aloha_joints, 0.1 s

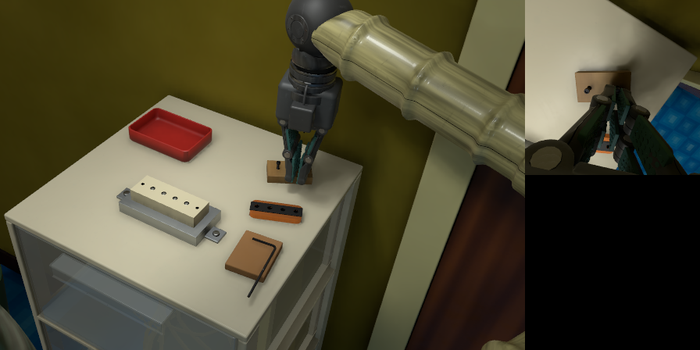R joints 109 39 89 110 -73 -95 -121, 661 -83 918, 0 0 -100, 21 -98 0, 5. Torso joints 416. Camera 15 -325 1446, 71 33 -63, 47 -88 7
[1.895, 0.686, 1.546, 1.917, -1.270, -1.655, -2.109, 0.05, 0.416]

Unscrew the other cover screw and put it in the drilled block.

[1.895, 0.687, 1.546, 1.918, -1.270, -1.654, -2.109, 0.18, 0.416]
